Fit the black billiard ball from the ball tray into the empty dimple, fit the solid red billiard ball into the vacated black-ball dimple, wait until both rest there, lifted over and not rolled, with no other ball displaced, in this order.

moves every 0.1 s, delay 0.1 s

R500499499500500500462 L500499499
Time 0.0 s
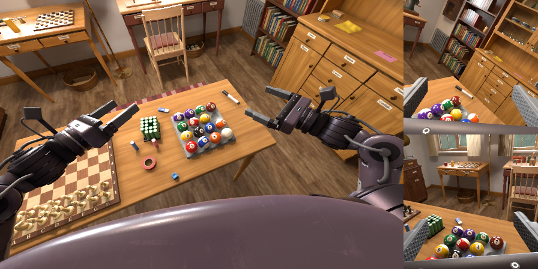C558 R538586336426515566566497575110e585612226 L443578324554507584579461452110e399604198

R497503500499500499500
R492508502498499496500
R484515505495497492500
R475523508492496489500 L500500499
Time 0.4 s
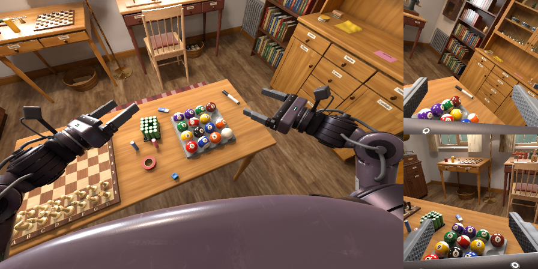C558 R535588337426520565565496576090e586611227 L443578324554507584579461452110e399604198

R470529510491495486500
R468531510491495485500
R467532510490495485500e514491551
R467533510490495484500e507491557
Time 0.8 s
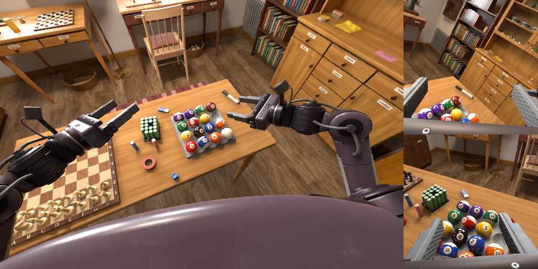C558 R522601342428543555558494581072e595608242 L443578324554507584579461452110e399604198

R468533510490495484500e502488560
R469533509490495484500e502481562
R470534509490495484500e498476562
R472536509490495484500e488477559
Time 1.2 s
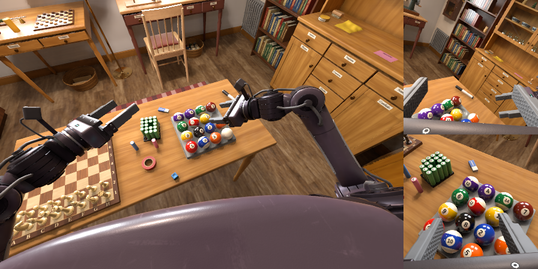C558 R508616346438567541550494586072e597603267 L443578324554507584579461452110e399604198

R474537508490495485500e479479555
R476539506490495485500e474480550
R480538505490495485500e471481544
R485536504491495487500e471483536
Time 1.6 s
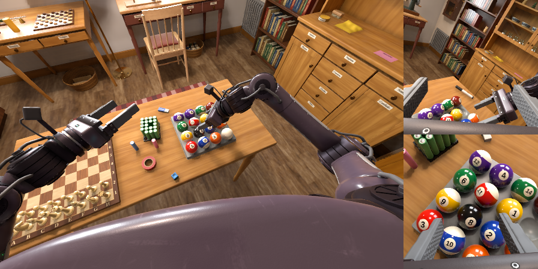C558 R497634350453585525543497590072e590593290 L443578324554507584579461452110e399604197

R491529502493496490500e476487525
R496519500496498493500e483491516
R499510499498499496500e490495509
hold
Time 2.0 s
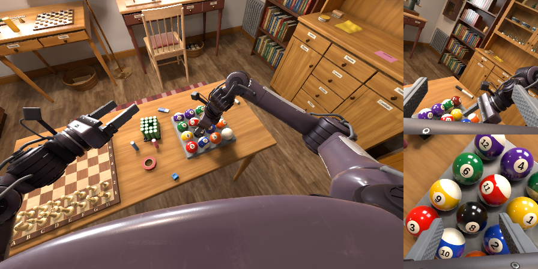C558 R494645351465592515538500592072e581588302 L443578324554507584579461452110e400604197

hold
hold
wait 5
R501506499
R501513500
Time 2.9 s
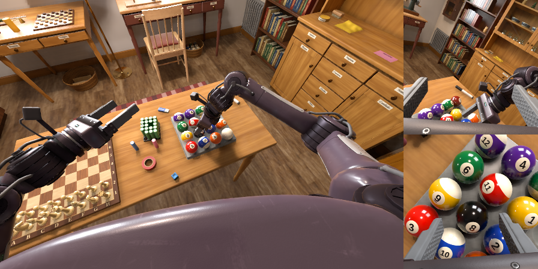C558 R493645352465593514538500593072e580587303 L443578324554507584579461452110e399604197

R500520500
R498524501
R498523500
R497517500
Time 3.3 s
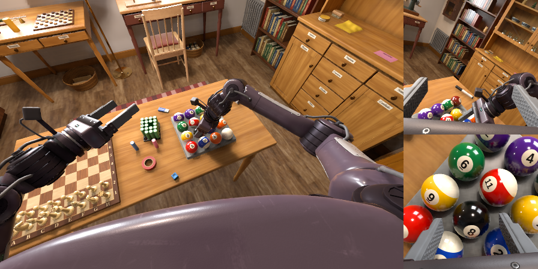C558 R493654352465593514538500593072e579590301 L443578324554507584579461452110e399604197

R498511500
R499507499
R500503499
hold
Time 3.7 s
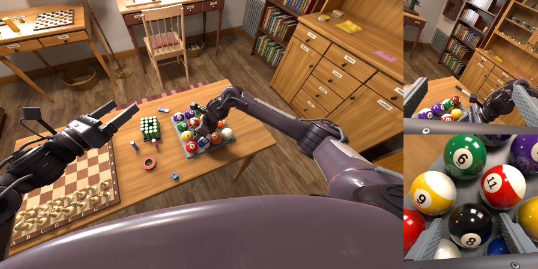C558 R492660352465593514538500593072e578591300 L443578324554507584579461452110e400604197

hold
R501499499500500500460
R501499499500500500460
R501499500500500500460
hold
R500499499500500500460
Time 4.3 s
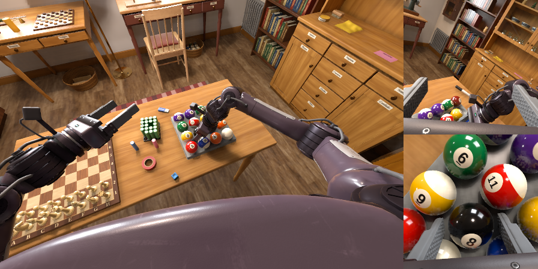C558 R492660352465593514538500593061e578591300 L443578324554507584579461452110e400604197

R500500499500500500490
R500500499500500500490
R500499499500500500490
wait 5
R502493499
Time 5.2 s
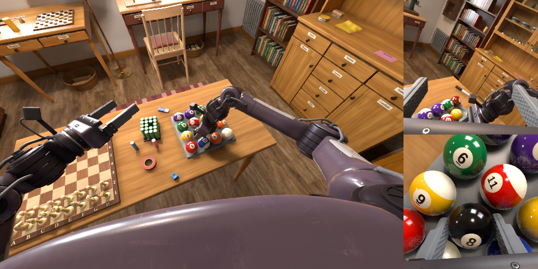C558 R492660352466593514538500593056e577591301 L443578324554507584579461452110e399604197

R503485498
R505472498
R508463498
R514460505e510477510
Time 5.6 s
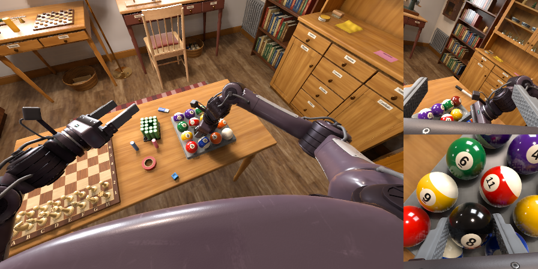C558 R493654352465593514538500593056e579590301 L443578324554507584579461452110e400604197

R520464513e515465513
R526477524e514464512
R530490533e509476507
R532497536
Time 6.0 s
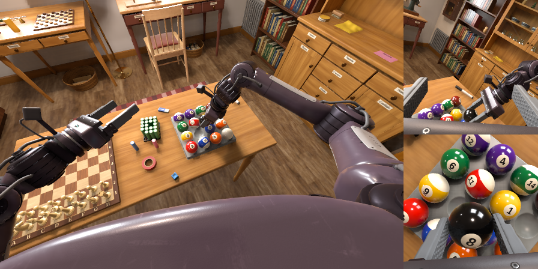C558 R501640358465593514538500593056e585577306 L443578324554507584579461452110e400604197

R530499535501500500500
R526502531
R520506524
R512508515
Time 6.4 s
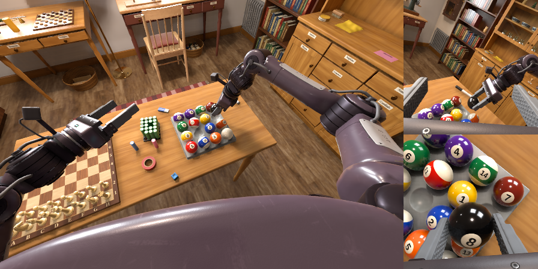C558 R514640373465593514538500593056e585573307 L443578323554507584579461452110e399604197

R505509506
R501506501
hold
hold
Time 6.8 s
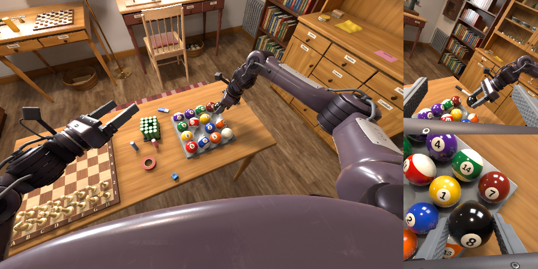C558 R517644377465593514538500593056e584573308 L443578323554507584579461452110e399604197

hold
hold
R500506500
R498514500
R497522500
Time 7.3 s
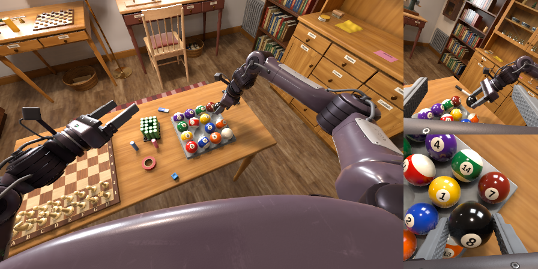C558 R517645378465593514538500593056e584573308 L443578323554507584579461452110e399604197

R496525501
R497524500
R497518500
R498511500
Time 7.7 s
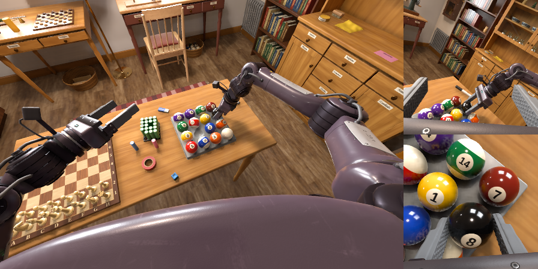C558 R515656378465593514538500593056e580577308 L443578323554507584579461452110e399604197

R499507499500499500516
R500504499
hold
hold
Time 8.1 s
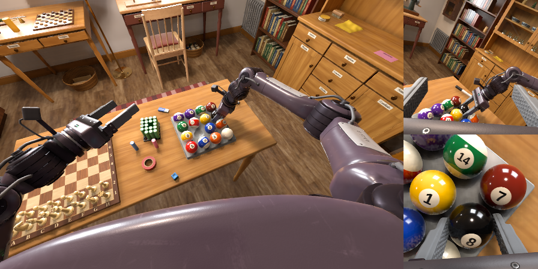C558 R515660379465593514537500593056e578578308 L443578323554507584579461452110e399604197

hold
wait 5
R500499498
hold
hold
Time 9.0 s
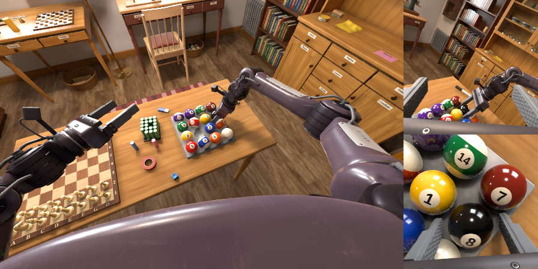C558 R515660378465593514537500593072e578578308 L443578323554507584579461452110e399604197

hold
R502491498
R503481497
R504468496
R503460491
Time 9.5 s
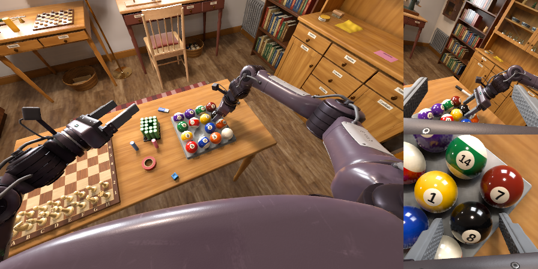C558 R515656378465593514537500593072e580577308 L443578323554507584579461452110e399604197

R494464479
R484476465
R476488458
R472496455
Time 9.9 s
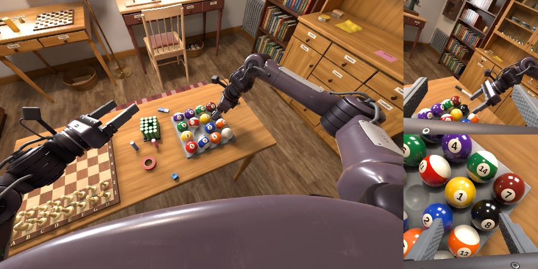C558 R512642369465593514537500593072e587574306 L443578323554507584579461452110e399604197

R470499455
R471500455
R471500455
R471500455
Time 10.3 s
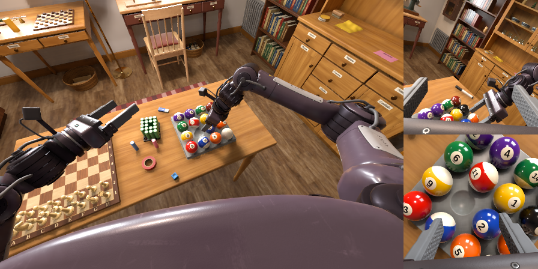C558 R500641350466593514537499593072e588577304 L443578324554507584579461452110e399604197

R474502460500501501500
R478506467
R485509479
R492510490
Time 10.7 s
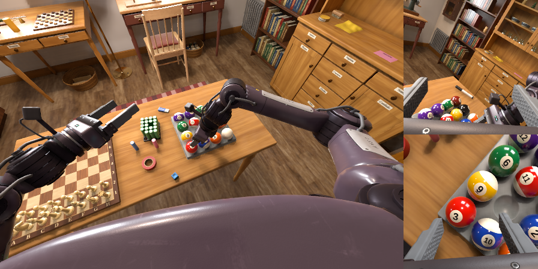C558 R488642334465593515538500592072e584581304 L443578324554507584579461452110e399604197

R498507497
hold
hold
hold
